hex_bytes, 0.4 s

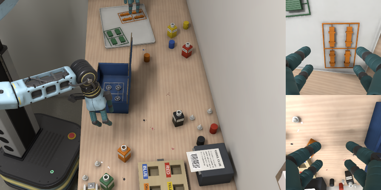R -131 942 693, 21 98 -1, 4 0 100, 41, tips 18 -28 131, 19 29 132, -19 28 131, -19 -28 131. L -57 1000 1431, 0 100 -1, -29 1 96, 75, tips 19 46 131, 19 -46 131, -19 -46 131, -19 45 131. Base. Camera 1903, 0 77 64, 100 0 0

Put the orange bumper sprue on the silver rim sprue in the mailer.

800800800800800800A1D8008008008008008008008008008008008007D38418838028097F2543800800800800800800800800800800800800800800800
